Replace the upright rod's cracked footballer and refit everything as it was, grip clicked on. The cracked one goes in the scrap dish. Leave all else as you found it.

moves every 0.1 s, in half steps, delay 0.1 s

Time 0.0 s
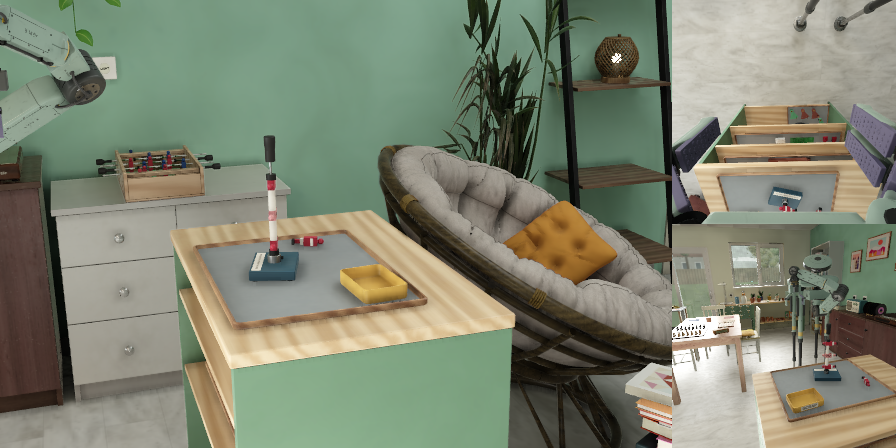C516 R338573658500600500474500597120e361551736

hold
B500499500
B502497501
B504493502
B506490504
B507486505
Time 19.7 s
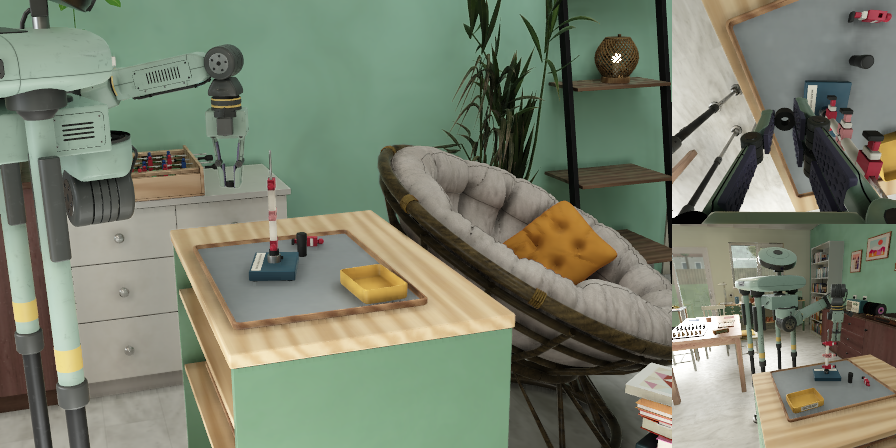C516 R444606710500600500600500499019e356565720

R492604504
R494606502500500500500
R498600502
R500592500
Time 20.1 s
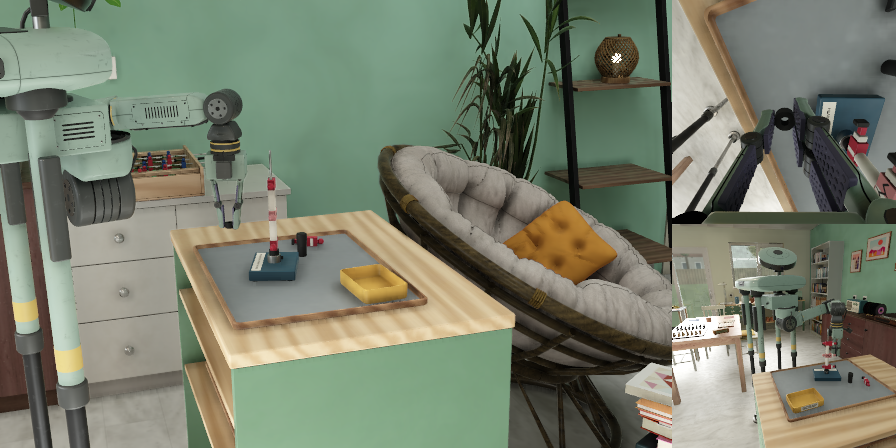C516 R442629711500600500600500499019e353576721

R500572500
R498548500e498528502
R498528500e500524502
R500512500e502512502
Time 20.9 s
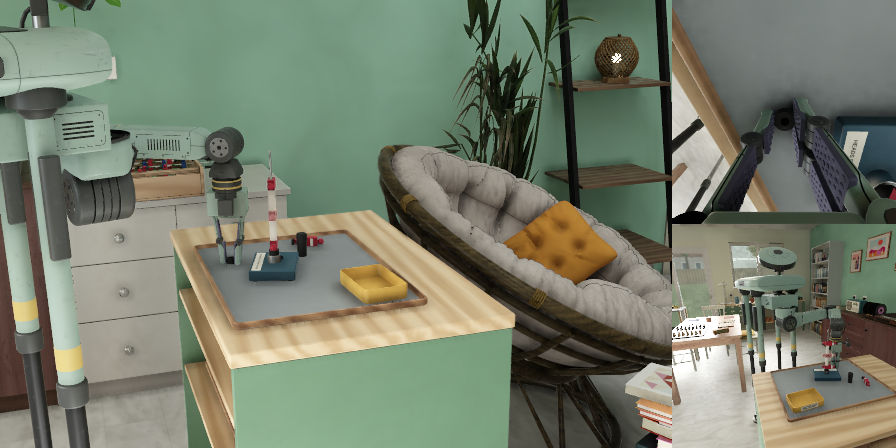C516 R442647711500600500600500499019e352585723

hold
hold
hold
R500498500
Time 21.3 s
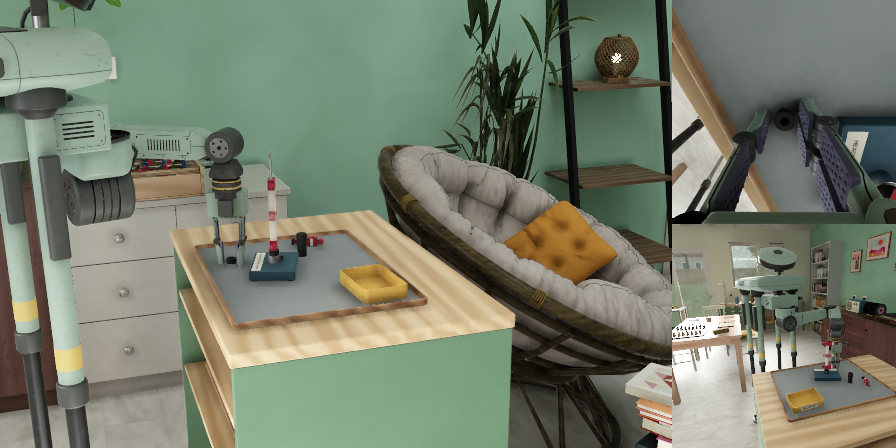C516 R442647711500600500600500499030e352585723

R500482500
R500460500
R500432500
R502410500
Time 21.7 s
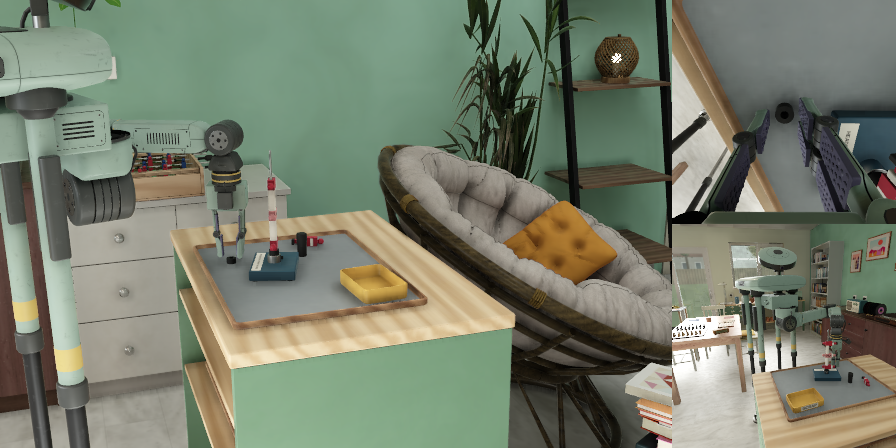C516 R442641711500600500600500499030e352583722

R502402498
R504396498
R506392496
R510394494
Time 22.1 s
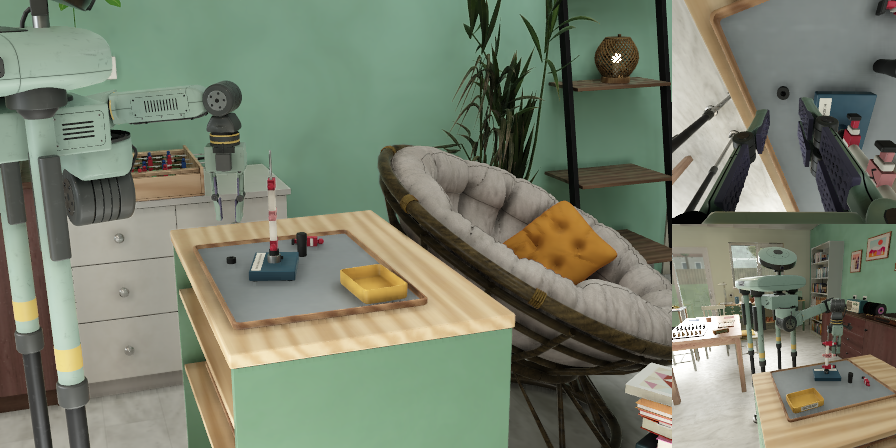C516 R443619711500600500600500499030e353572721

R514396494e526454496
R518396492
R524396486
R532400480e548448496
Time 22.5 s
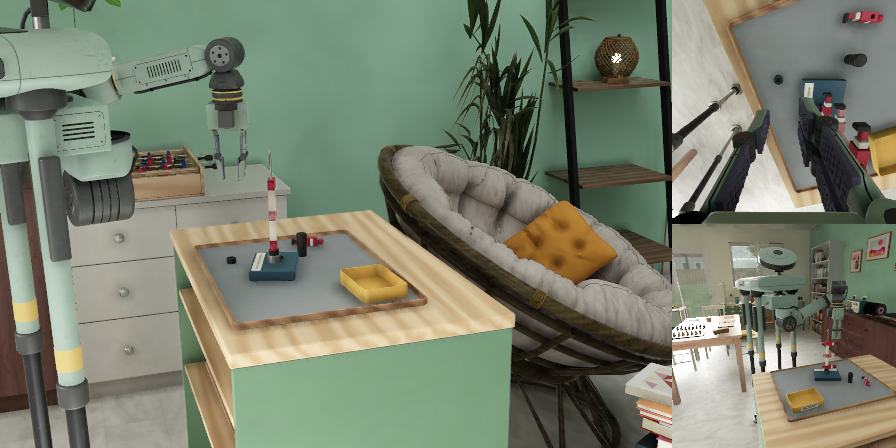C516 R446597709500600500600500499030e358561719

R546410472e566456501
R560428465e578460503
R572454459500502500500e588470507
R576480455e584476505
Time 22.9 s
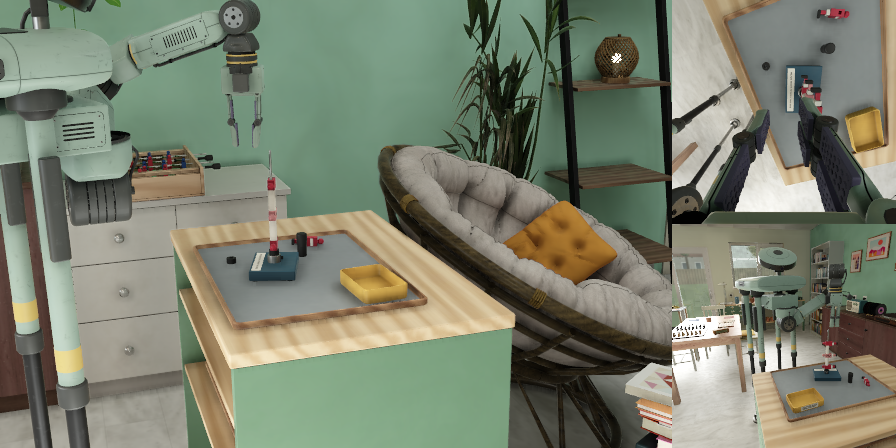C516 R456579703500600500600500498030e371551719

R560504465500500500500
R538512478
R518510490
hold
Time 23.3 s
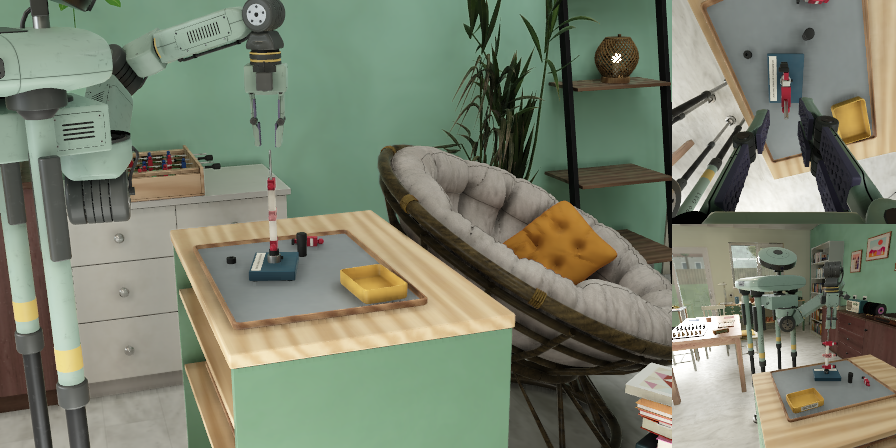C516 R467579696500600500600500498030e385547719

hold
hold
R500514500
R500532500
R500554500
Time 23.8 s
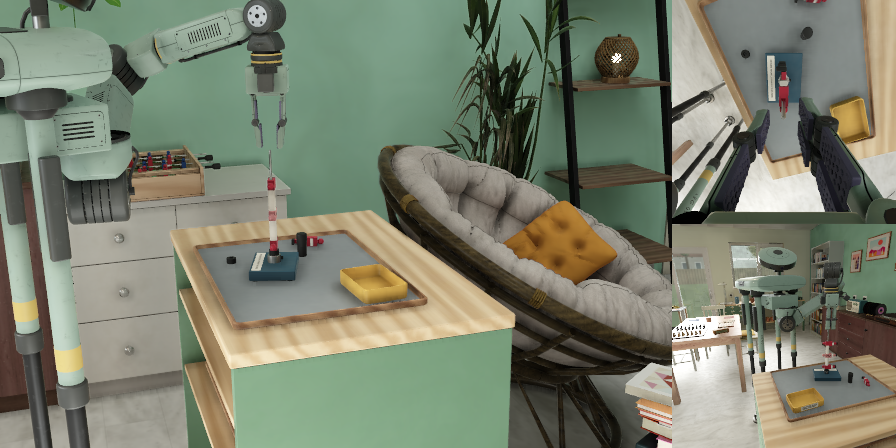C516 R467580696500600500600500498030e385548719

R500568500
R500572502
R498566502
R498550500
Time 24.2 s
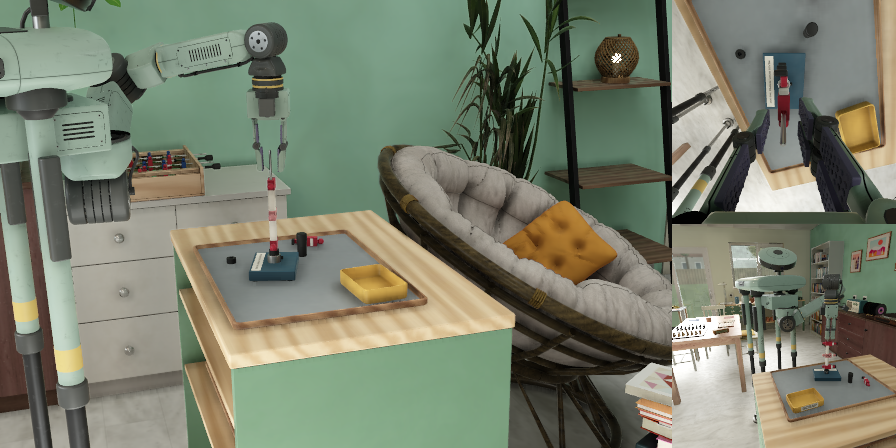C516 R467594696500600500600500498030e383553722

R500532500
R500516498
hold
hold
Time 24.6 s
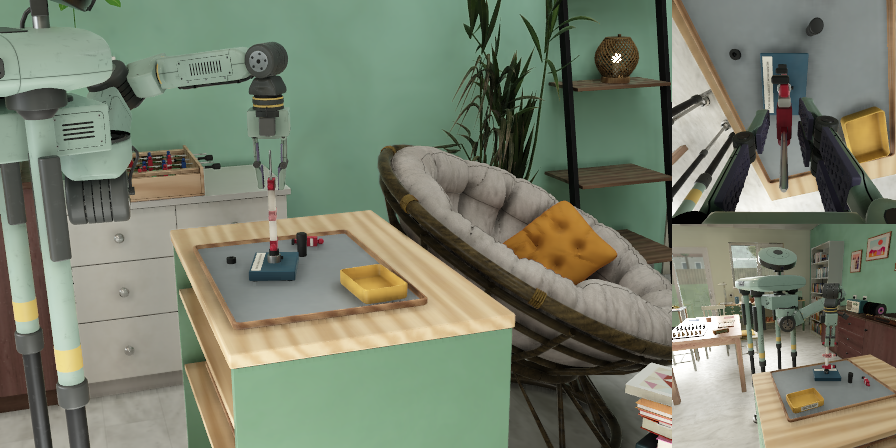C516 R467602696500600500600500498030e382556723

R500498500500500500480
hold
hold
hold
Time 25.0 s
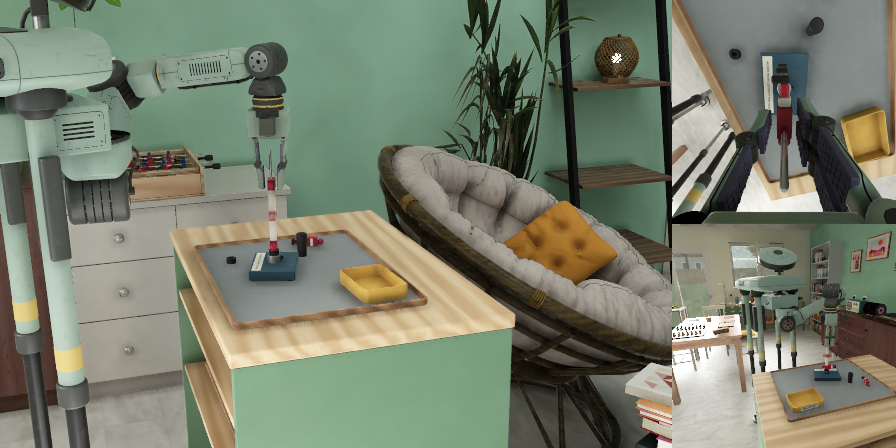C516 R467601696500600500600500498023e382556723

hold
hold
R500500500500500500496
R500500500500500500505
hold
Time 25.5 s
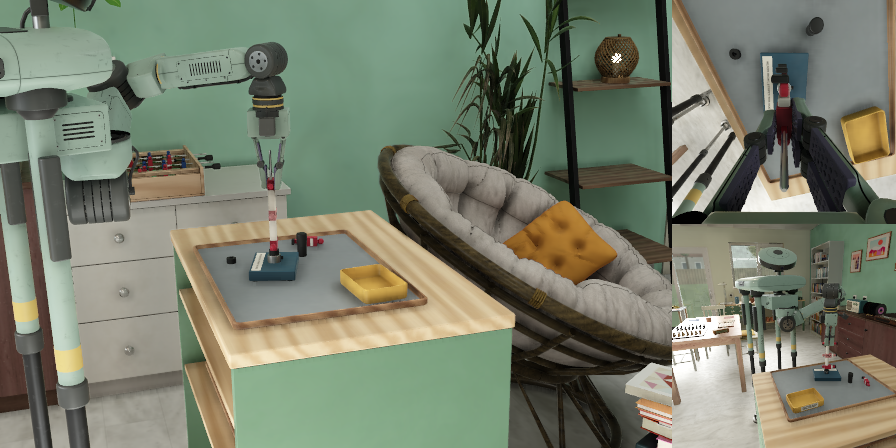C516 R467601696500600500600500498014e382556723

hold
hold
hold
R500482502e504500500
R500458502
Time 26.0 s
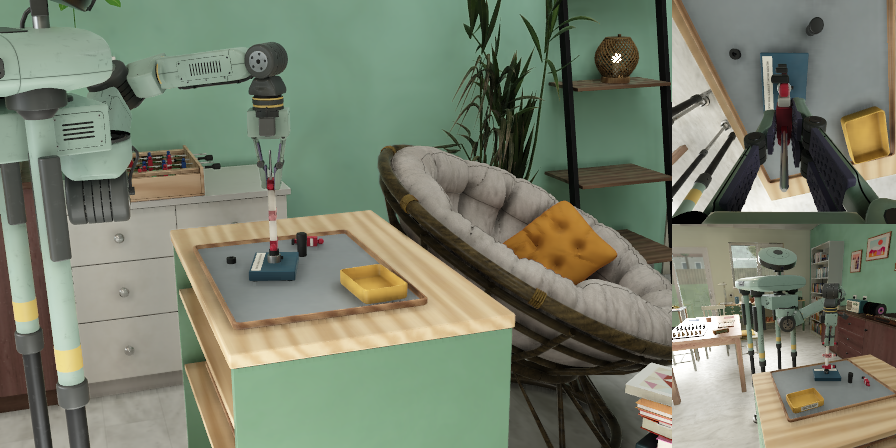C516 R467601696500600500600500498014e382556723

R500430502
R500412500
R500412500
R498428506
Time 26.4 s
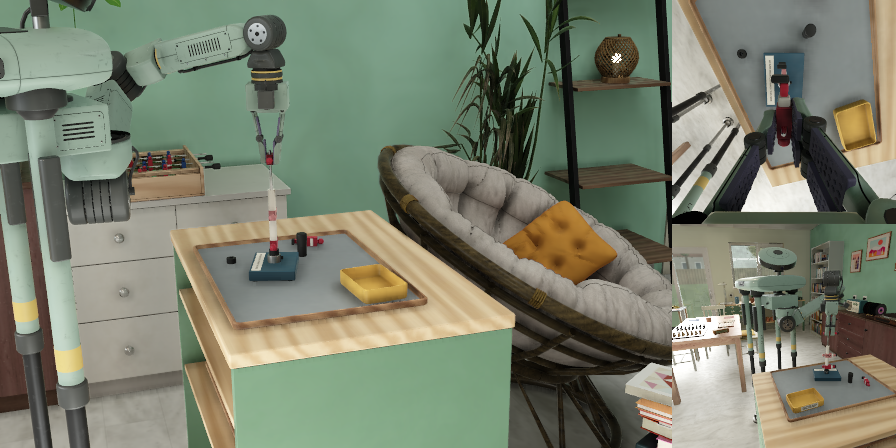C516 R467586696500600500600500498014e384551721

R492452528
R487474554
R481502576
R477528586e470540518
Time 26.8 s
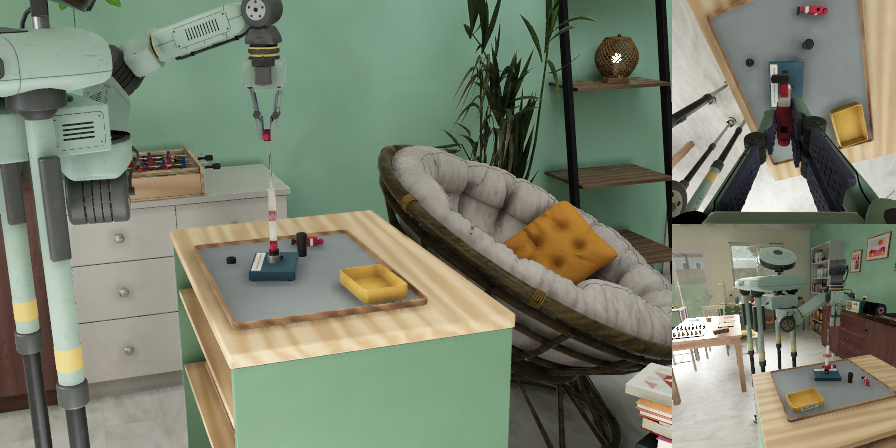C516 R465577704500600500600500498014e383548719

R479560578
R483582560
R488596542
R490604532
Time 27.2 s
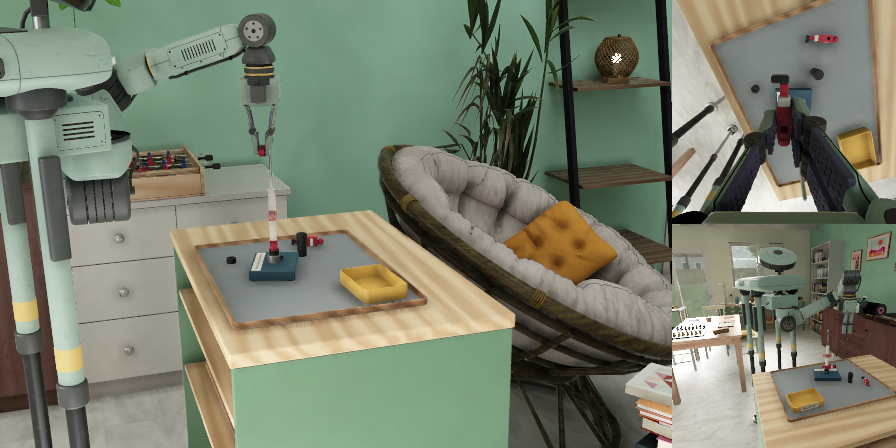C516 R461591719500600500600500498014e377557723

R494608524
R496608516
R496608510e482558512
R496608508e486562512
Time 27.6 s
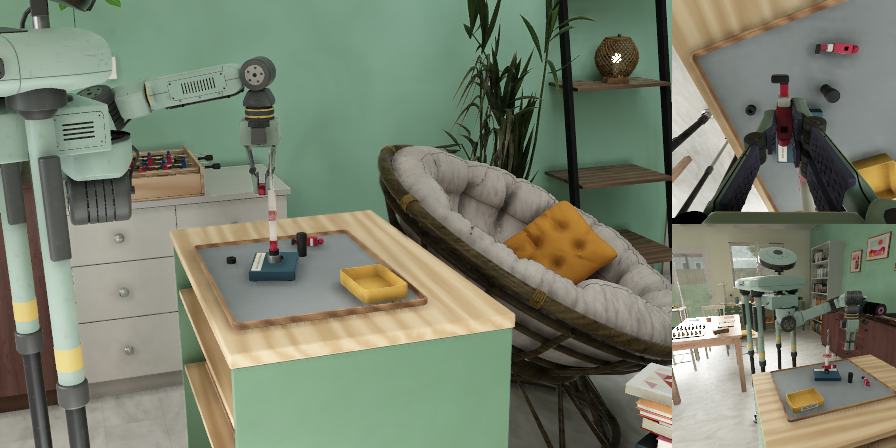C516 R460614724500600500600500498014e372569726

R498606506
R500606504
R500590502
R500574500
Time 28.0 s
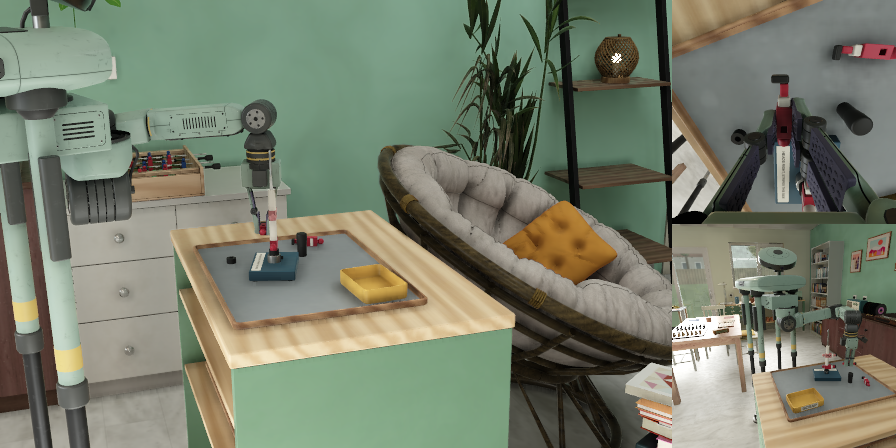C516 R460637725500600500600500498014e370581728

R498550500
R500530500
R500512500
R500504500
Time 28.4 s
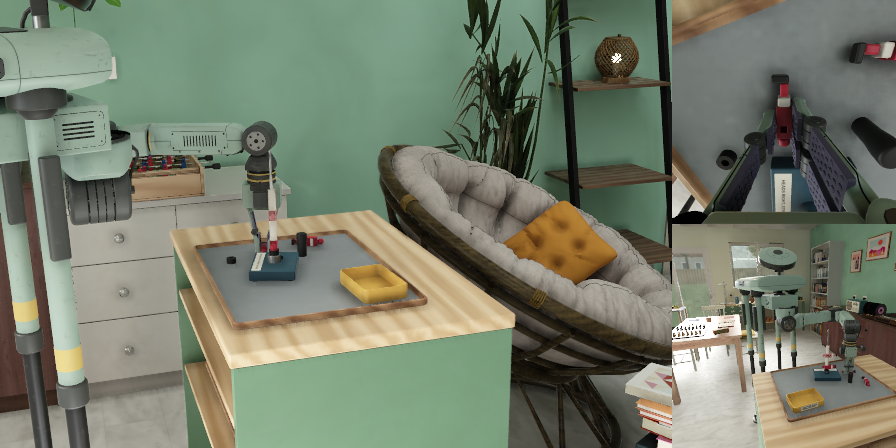C516 R460646725500600500600500498014e369587729

hold
hold
R500502500500500500516
hold
hold
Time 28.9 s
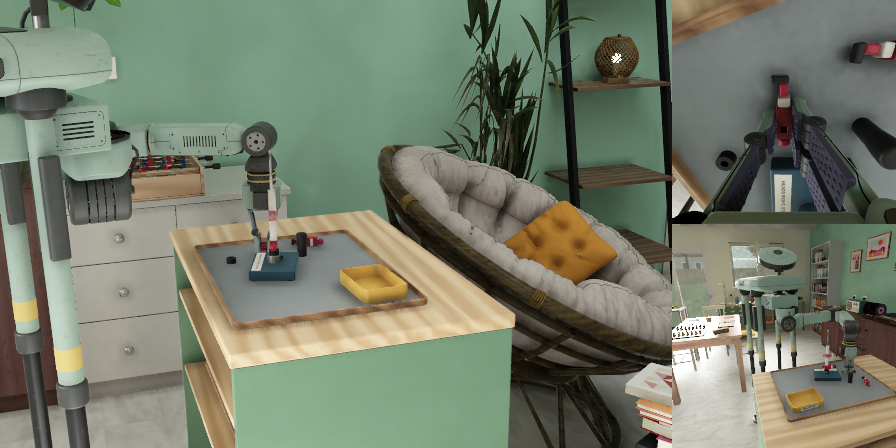C516 R459647725500600501600500498016e369587729

hold
hold
hold
R500490500
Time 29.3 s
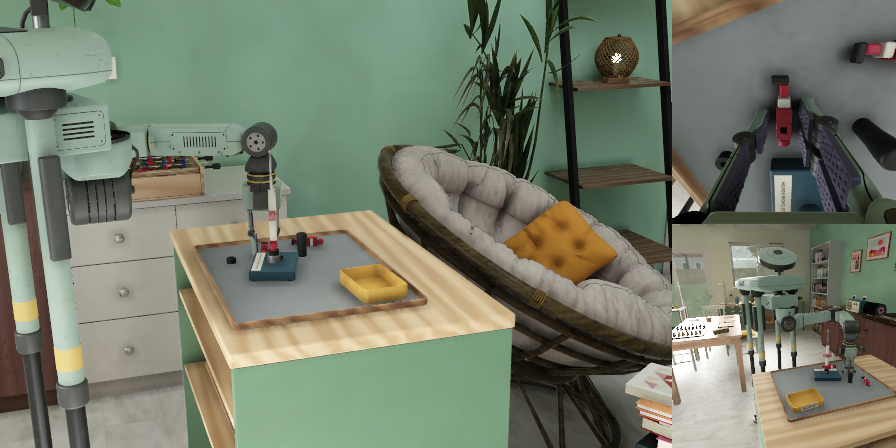C516 R459647725500600500600500498030e369587729

R500472500
R500446500
R500420500
R500402498e504456494
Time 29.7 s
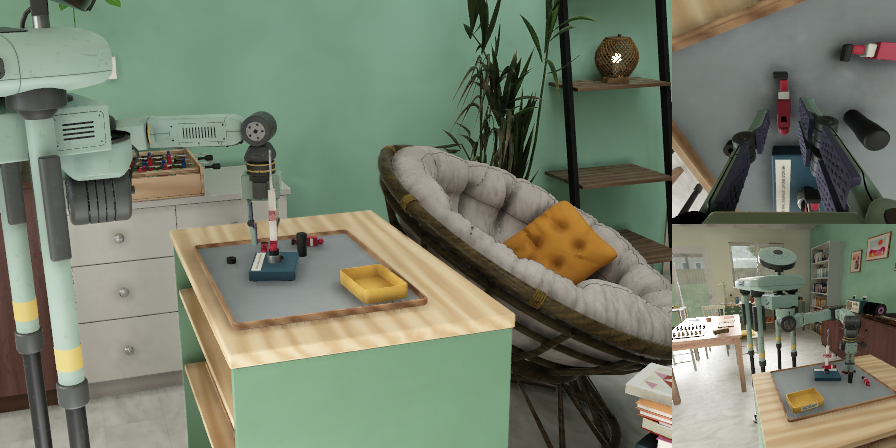C516 R459639725500600500600500498030e369584729

R500394496e508454494
R502394494
R504392492
R504394486
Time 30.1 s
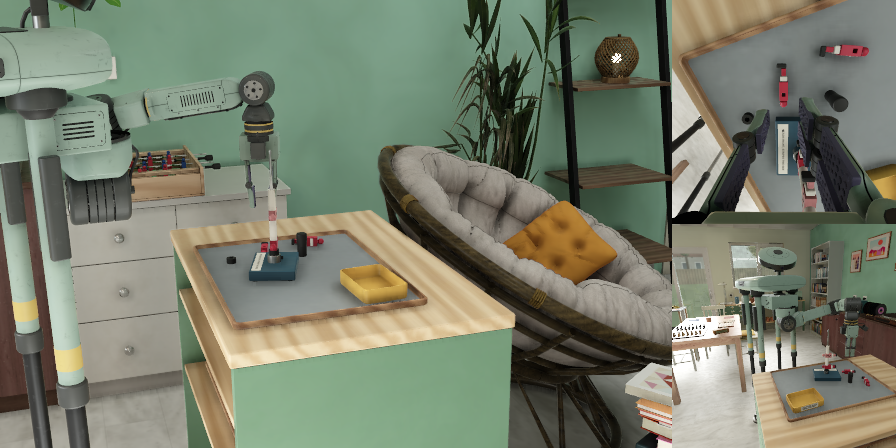C516 R460616724500600501600500498030e370573727

R506392482
R508396476
R510402468
R512410454
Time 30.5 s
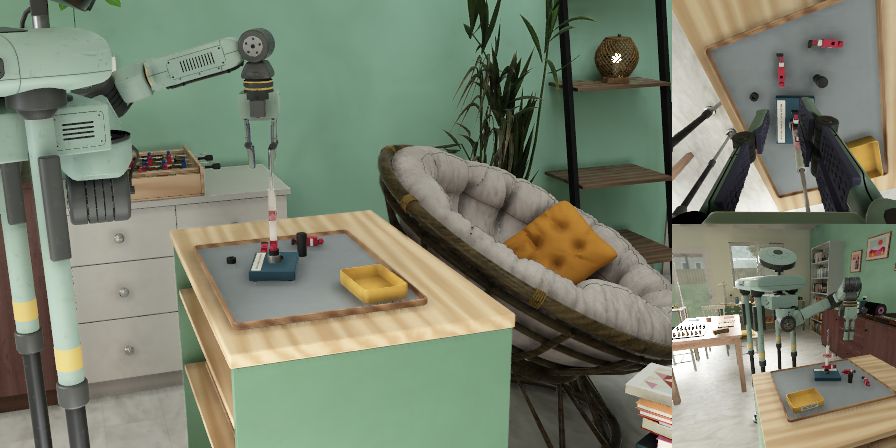C516 R461593719500600500600500498030e374561724

R515418438e534454484
R519440422
R523472414
R521498424
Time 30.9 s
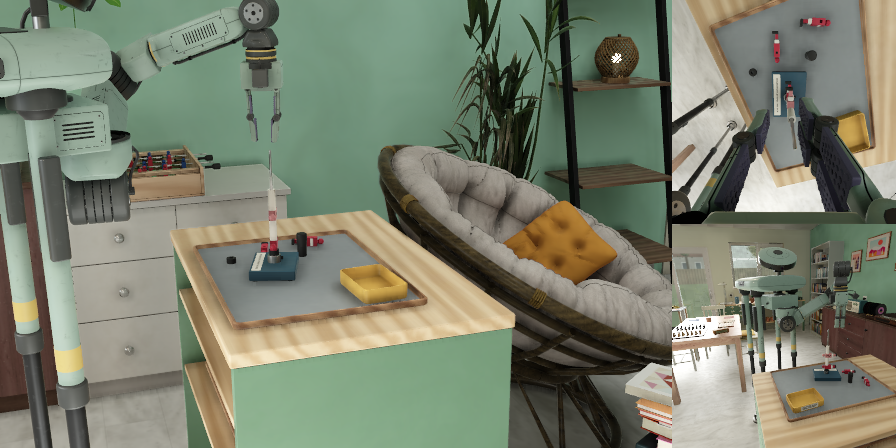C516 R464578705500600501600500498030e381551720

R513510446498500500500
R508512470
hold
R500502498
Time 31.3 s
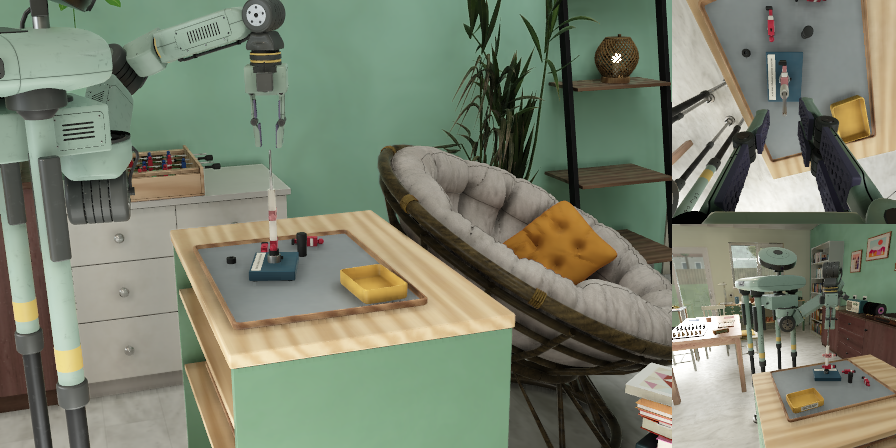C516 R467579695500600500600500498030e385547719

hold
hold
R500518500
R502538500
R502564502
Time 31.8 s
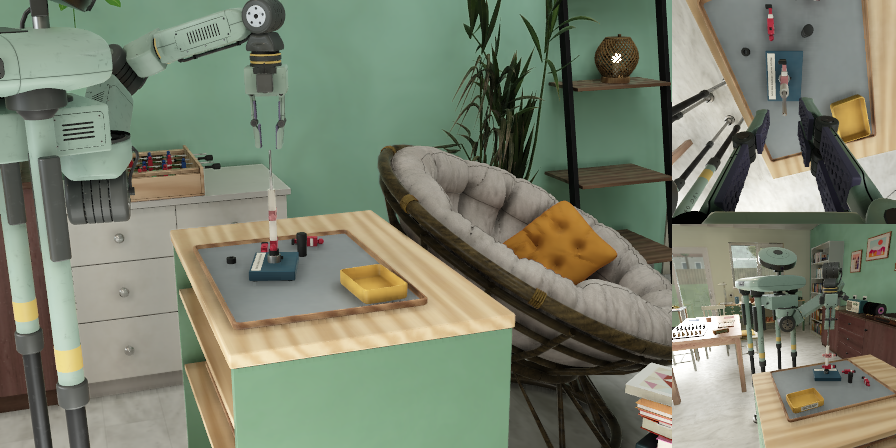C516 R467581695500600500600500498030e385548719

R500580502
R498588502
R500580500e494538518
R500562500
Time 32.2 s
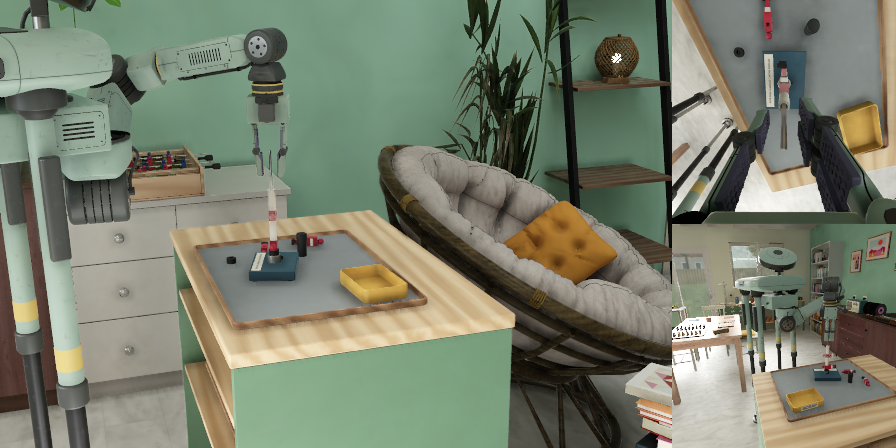C516 R467597695500600500600500498030e383554722

R500538500
R500518500
hold
R500500500
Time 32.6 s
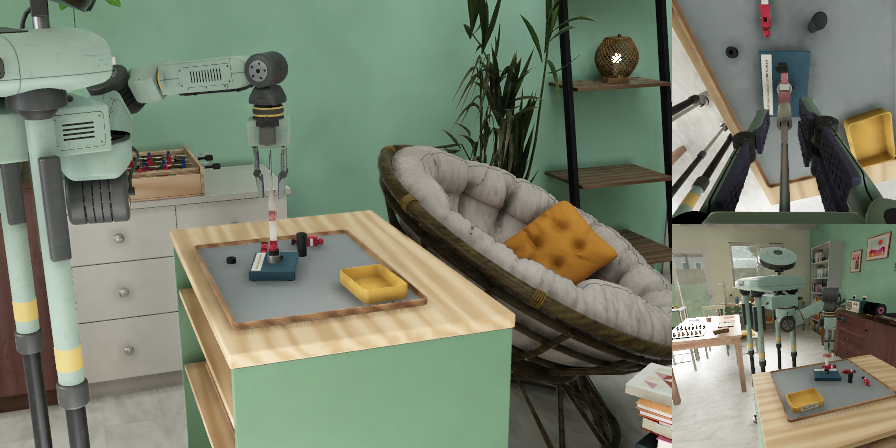C516 R467606695500600500600500498030e383558724

R500498500500500500480
hold
R500500500
hold
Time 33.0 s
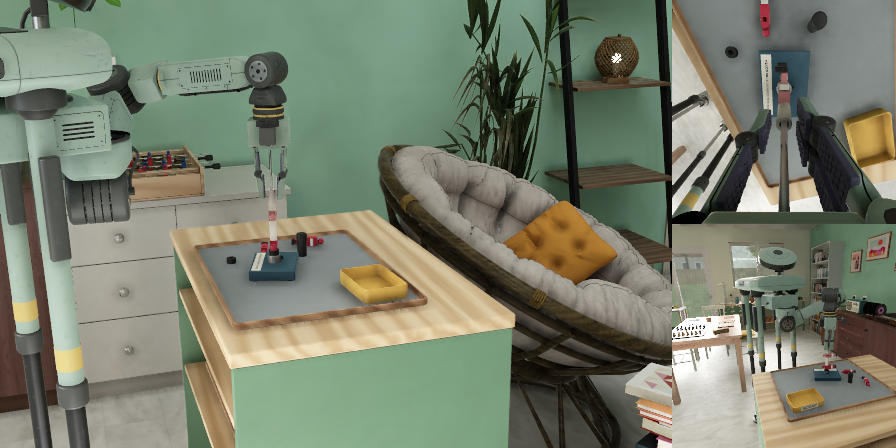C516 R467606695500600500600500498023e383558724

hold
hold
hold
hold
R500482500
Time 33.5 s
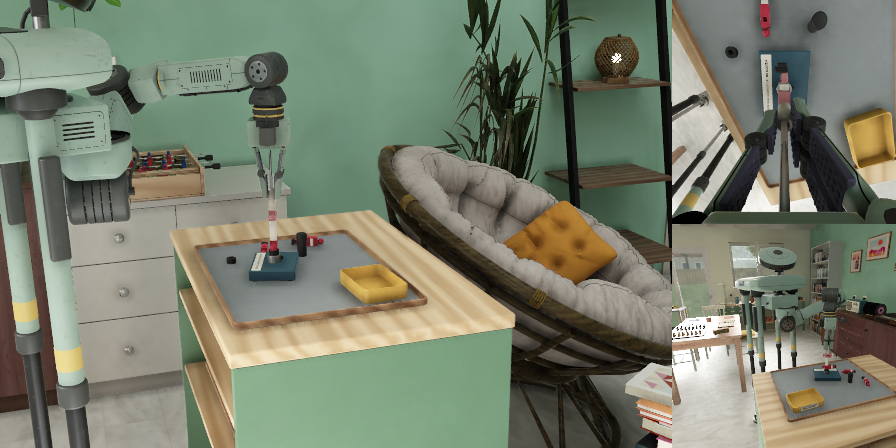C516 R467606695500600500600500498013e383558724

R500460500
R500430500
R500410500
R500398500
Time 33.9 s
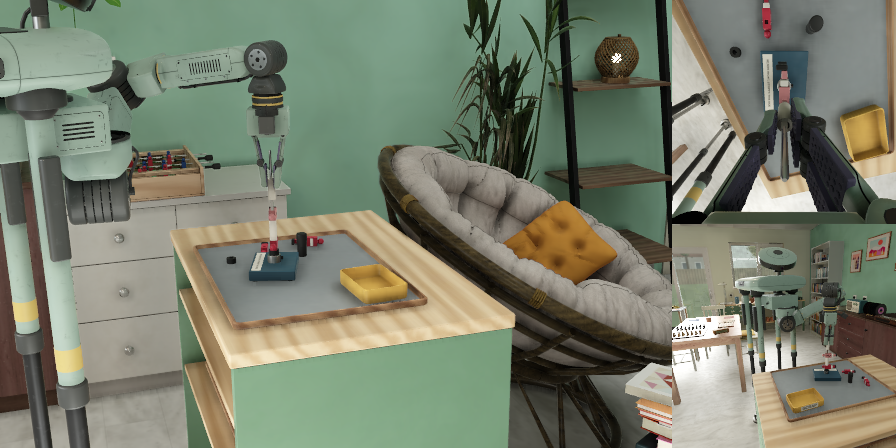C516 R467598695500600500600500498013e383555723

R500396500e514460480
R500412500e516468482
R494430500e508474484
R472454504
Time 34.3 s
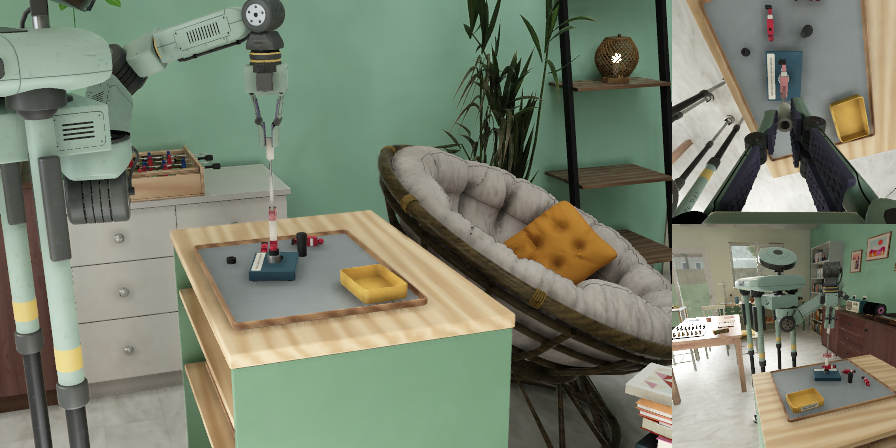C516 R467577695500600500600500498013e385547719

R448476507
R432506511
R428534511
R438566511
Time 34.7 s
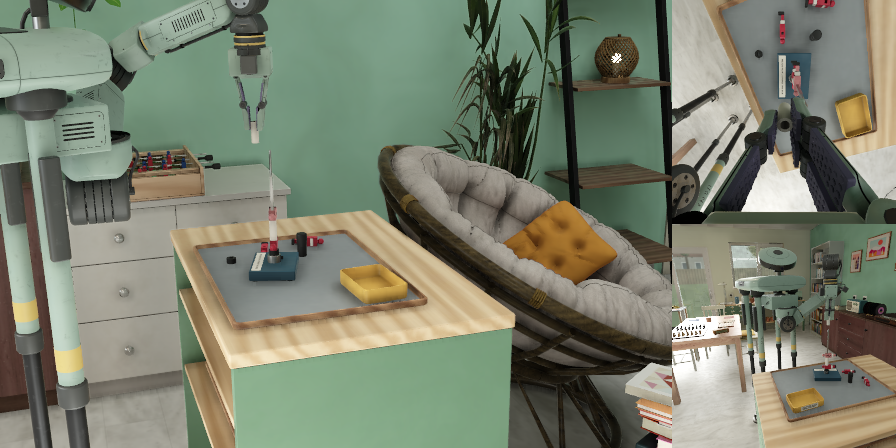C516 R458571696501600500600499498013e377547717

R452586508
R466598504e456560514
R474606504e462562514
R482606502e466554510
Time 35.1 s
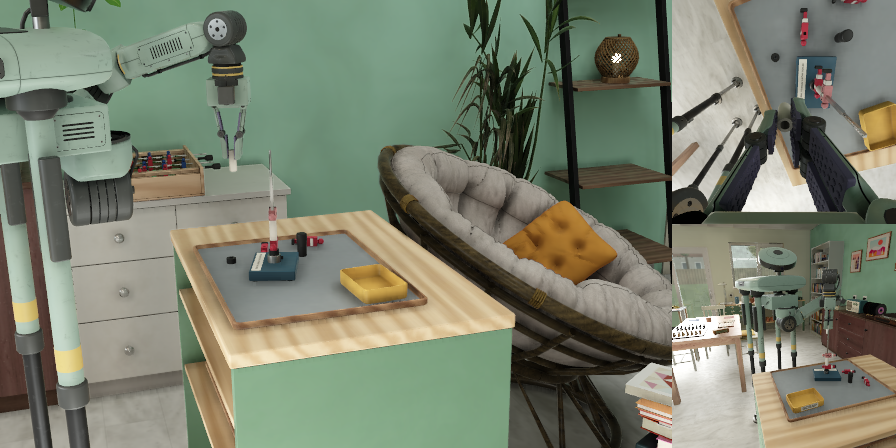C516 R447588698500600500600500498013e364558720

R488602502e464522494
R490606502e468518492
R492604502
R496606500
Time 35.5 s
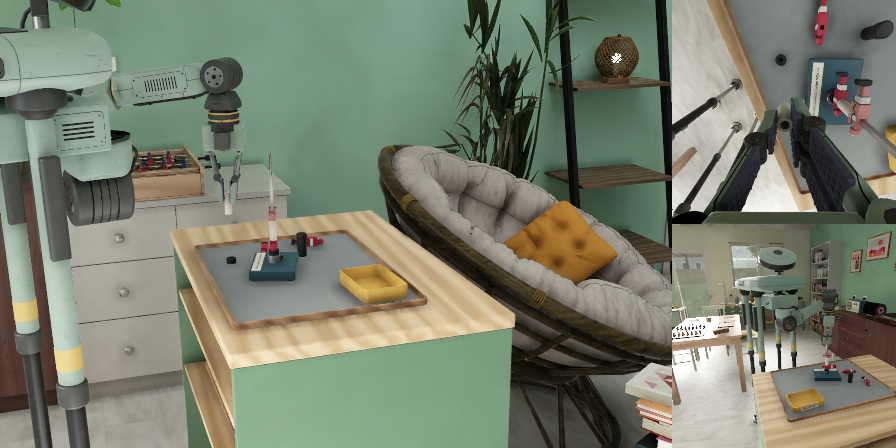C516 R443612699499600500600501498013e357566720

R498602500
R498588500
R500568500
R500546500
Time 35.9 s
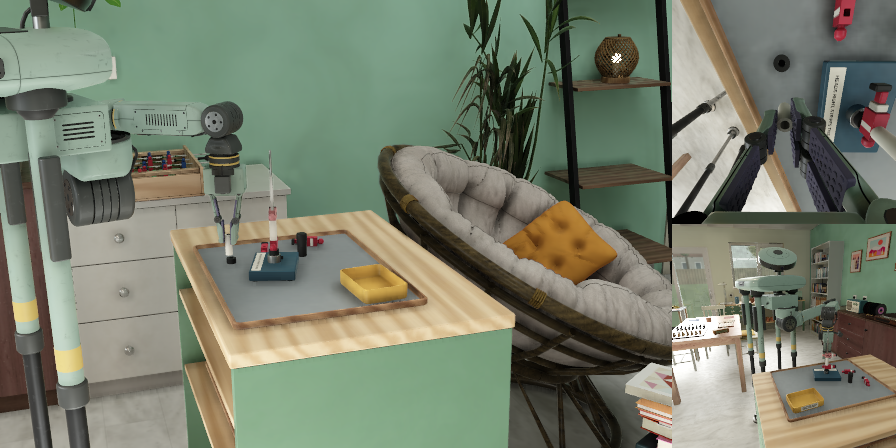C516 R443633699500600500600500498013e356575722

R500526498
R500512500
hold
hold
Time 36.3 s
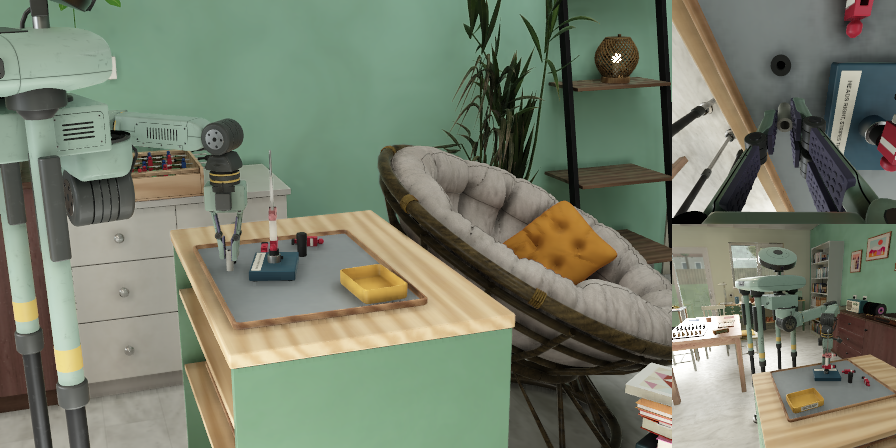C516 R443640699500600500600500498013e356578723

R500502500500500500517
hold
hold
hold
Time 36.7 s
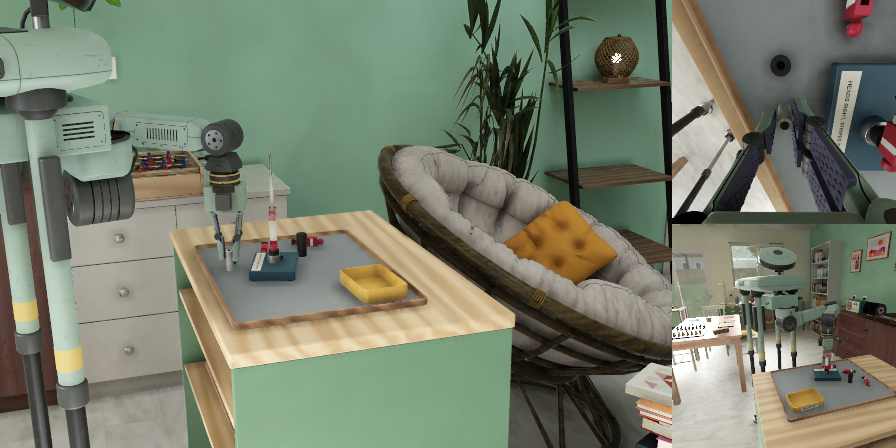C516 R443641699500600500600500498020e356578723

hold
hold
R500488500
R500470500e500492498
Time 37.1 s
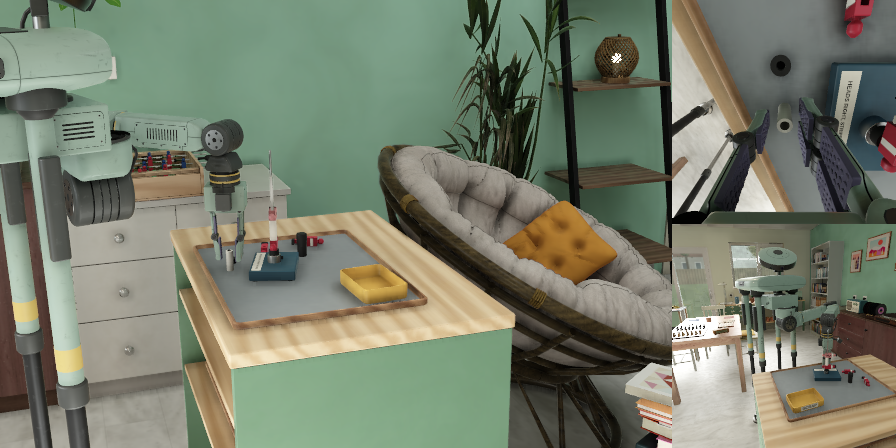C516 R443640699500600500600500498030e356578723

R500442502498498500500e498486496
R500414500494498500500e498472492
R502400498486500500500
R506390498476502500500
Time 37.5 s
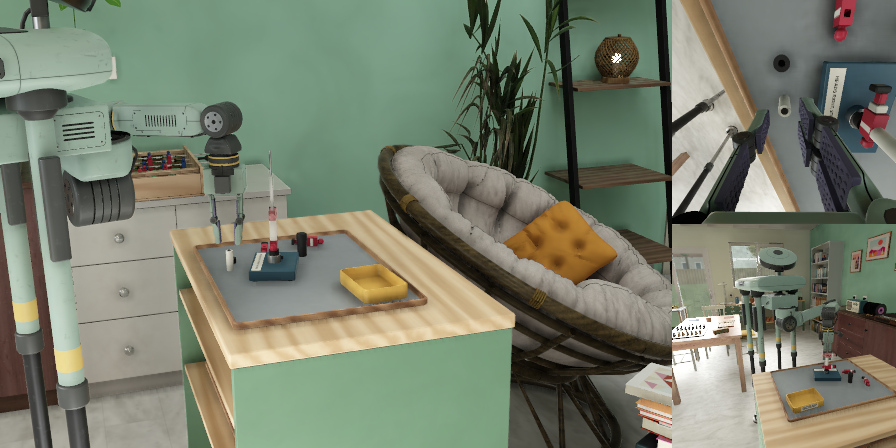C516 R443629699500600498600500499030e355574722

R508388498470500502500
R510386498466500502500
R516390498468500500500
R522388498468502500500e542482512
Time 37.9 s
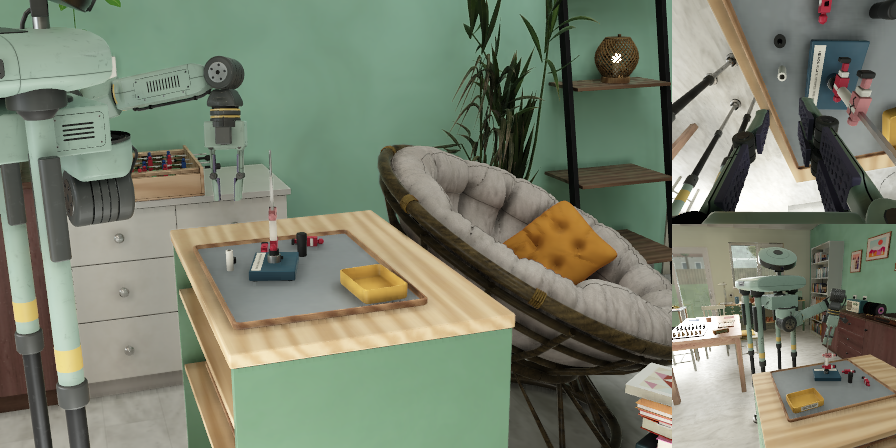C516 R444605698500598479600500499030e358568721

R534392498466502500500e558478513
R548400498466500500500e568474513
R564418499470500502500
R578452499478500502500
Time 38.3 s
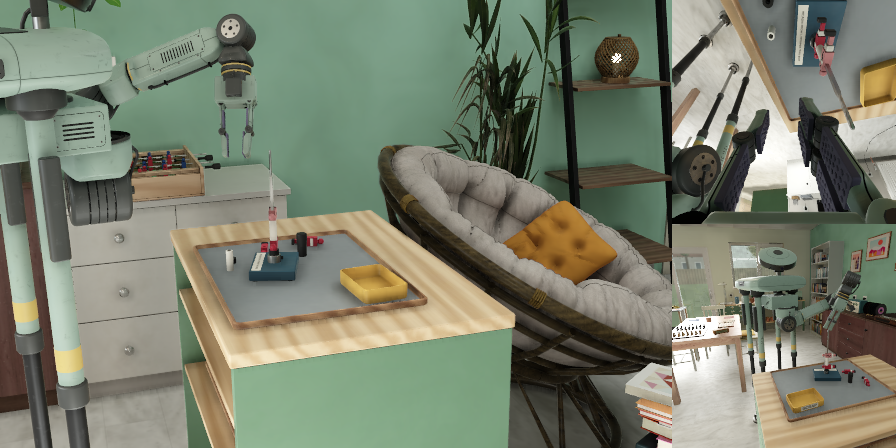C516 R451582698500590456600500498030e369563724

R576484501484500500500
R556506501
R534512500
R516506500
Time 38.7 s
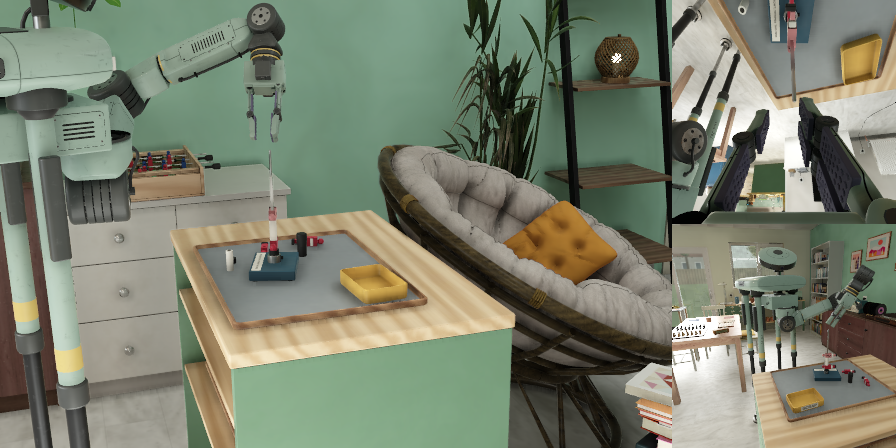C516 R465576698498584446600500498030e384562726

R504502500
hold
hold
R500518500
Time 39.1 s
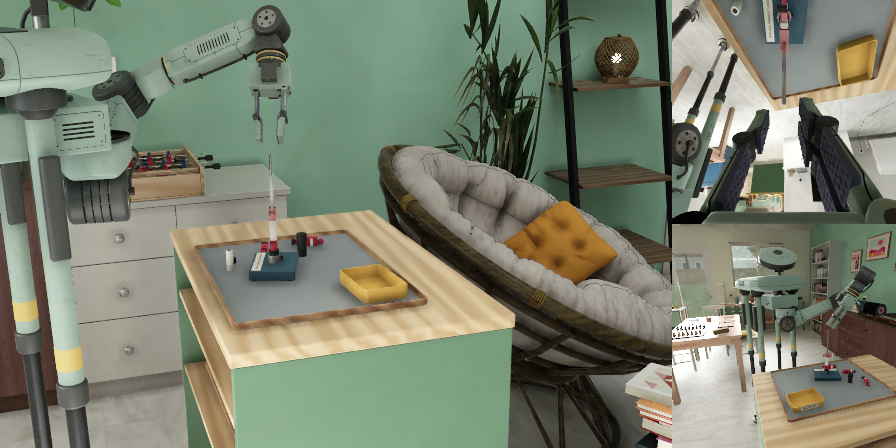C516 R467577698499584446600500498030e385562726

R500538500
R500564500
R500582500
R500596500
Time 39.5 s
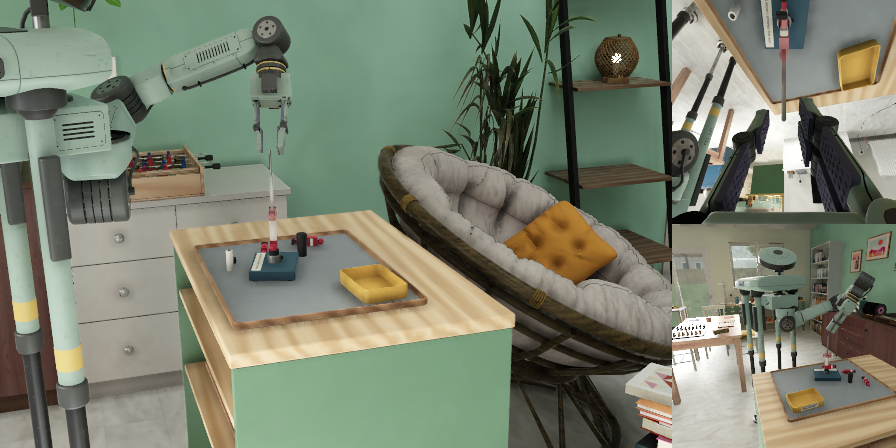C516 R467585698499584446600500498030e384566727

R500600500
R500594500
R500582500
R500564502
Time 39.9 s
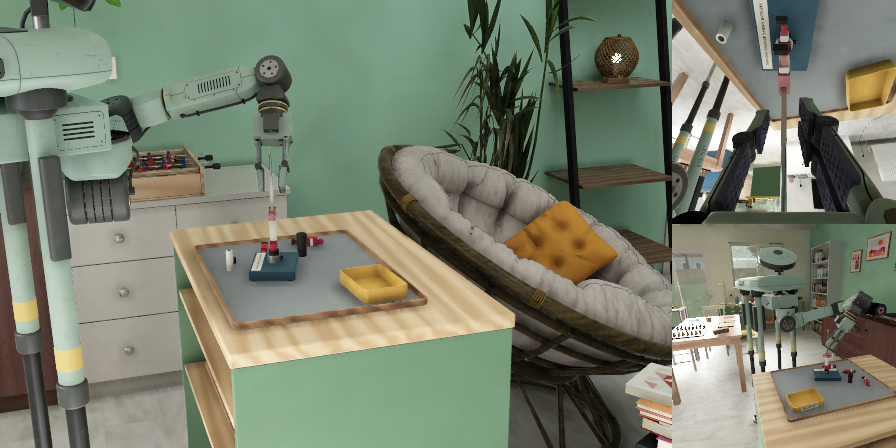C516 R467605698499584446600500498030e380576730

R500540502
R500518500
hold
hold
